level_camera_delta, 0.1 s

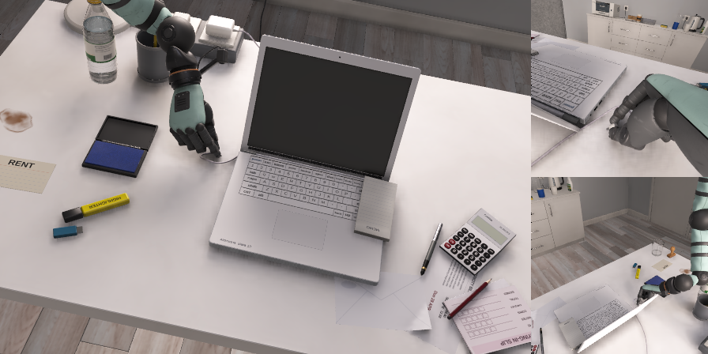R -8 880 853, 45 88 -16, -14 -11 -98, 0, tips 14 36 124, 21 54 126, 5 44 69, -12 41 61, -27 39 56. Base. Camera 1628, 8 74 67, 99 -11 0

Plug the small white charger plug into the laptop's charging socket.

R500500500500500500500t501505499i500495498m500500499r500500499l500500500 B500500500
